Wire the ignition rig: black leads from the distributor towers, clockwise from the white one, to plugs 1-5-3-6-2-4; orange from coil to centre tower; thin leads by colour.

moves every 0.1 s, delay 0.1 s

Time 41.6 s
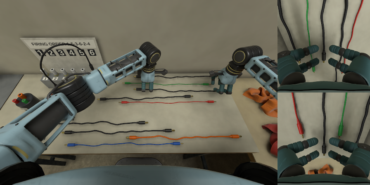C557 R605633342500600500503500600022t519481609i519519609m481518609r481481609e616573266 L512633345500600500498500400021t519519609i519482609m481481609r481519609e452578297 E500557

R499505499t500501500i500499500m500499500r500501500 L499505499t500499499i500502499m500502499r500498499
R500510498500499499500t500504498i500494497m500494497r500506497 L499510498500501500500t500496497i500506496m500506496r500493496
R500518498t500501499i500498499m500498499r500502499e497503503 L499518498t500498499i500503499m500503499r500497499
R500522498t500505497i500493496m500493496r500507496 L499522498t500495498i500507496m500507496r500493496
R500522499t500501500i500499500m500499500r500501500 L499523498501501500500t500500501i500501501m500501501r500499501
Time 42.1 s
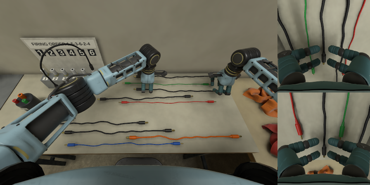C557 R605636342500600500502500600016t519483608i519516607m481515607r481484607e616574266 L511637345500600500497500400015t519516607i519485607m481485607r481515607e452579297 E500557

R500519499t500504498i500494497m500494497r500506497 L499520498t500496498i500506497m500506497r500494497
R499514499t500499501i500500501m500500501r500500501 L499513499t500500502i500497503m500497503r500503503
R499509499t500503499i500495498m500495498r500505498 L499508499m500497503
Rt500499502i500503503m500504503r500497503 L499504499r500504503
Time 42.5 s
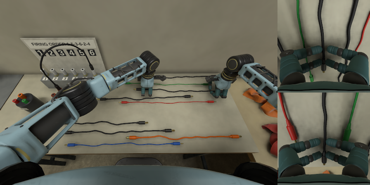C557 R605644342500600500502500600009t519486606i519512606m481511606r481488606e615575267 L512644345500600500496500400008t519513607i519489606m481489606r481511606e453581295 E500557

Rt500499502m500504503 Lt500501501
hold
hold
Rt500504501i500496501m500496501r500504501 Lt500495500i500505500m500505500r500495500
